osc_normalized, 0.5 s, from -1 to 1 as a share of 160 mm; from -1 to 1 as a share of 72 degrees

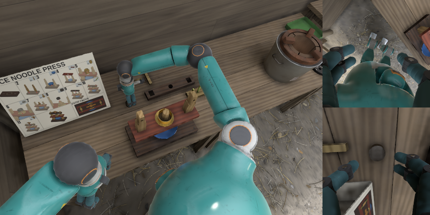R 575 -198 68, 0 1 -100, -93 37 1, 59, tips 0 -39 146, 12 38 147, -12 38 147. L 291 148 402, 0 1 -100, 39 -92 -1, 71, tips 0 45 146, 12 -43 147, -12 -43 147. Base. Camera 156 127 1020, 25 -38 -89, -73 -68 9

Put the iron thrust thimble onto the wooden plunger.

[-0.005, -0.006, -0.231, -0.013, 0.002, -0.001, 0.32, 0.000, 0.056, 0.000, 0.000, -0.056, -0.002, 0.000, -0.061, 0.001, 0.000, 0.000, 0.000, 0.000, 0.000, 0.000, -0.13, 0.000, 0.000, 0.000, 0.000, 0.000, 0.000, 0.000, 0.000, 0.000, 0.000, 0.000, 0.000]
